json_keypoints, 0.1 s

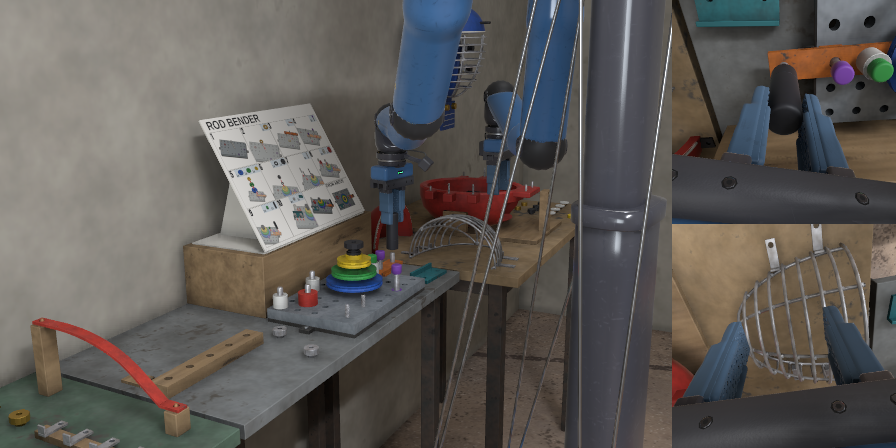R 315 -493 183, 0 0 -100, -11 99 0, 62. L 445 -209 148, 0 0 -100, 16 99 0, 26. Base. Camera -472 1233 546, 58 -78 -23, -80 -59 -2
{"right": {"points": [315.6, -493.5, 303.0, 319.6, -533.8, 182.8, 310.8, -452.1, 183.2]}, "left": {"points": [444.6, -209.1, 268.4, 448.8, -186.7, 148.3, 441.5, -232.3, 148.4]}, "base": [0.0, 0.0, 0.000]}

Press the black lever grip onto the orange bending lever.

{"right": {"points": [315.8, -493.8, 302.7, 319.8, -533.9, 182.4, 310.9, -452.3, 182.9]}, "left": {"points": [444.8, -209.2, 268.0, 446.8, -199.6, 148.0, 443.7, -219.3, 148.0]}, "base": [0.1, -0.2, 0.000]}
